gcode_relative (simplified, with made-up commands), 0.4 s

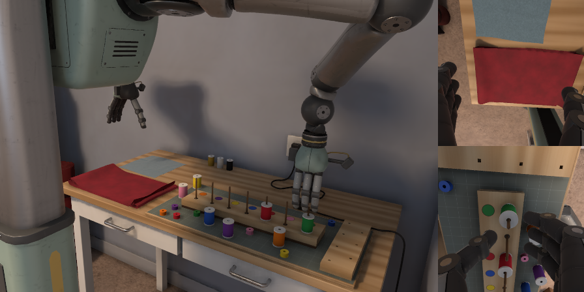R 399 -397 122, -3 -1 -100, -99 -16 3, 38, tips 0 -27 145, 23 24 146, 0 29 147, -23 23 147. L 480 318 213, 0 0 -100, 0 -100 0, 126, tips 0 76 145, 23 -74 147, 0 -74 147, -23 -74 147. Base. Camera -423 -632 501, 82 50 -28, 53 -85 3

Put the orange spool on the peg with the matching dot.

T1 G91 G1 X-40.5 Y32.1 Z-6.2 A0.3 B-0.9 C15.5 S39.7
T1 M100 (index) 0.0 1.4 -0.2
T1 M100 (middle) 0.0 -2.3 -0.9
T2 G91 G1 X-0.2 Y0.3 Z0.0
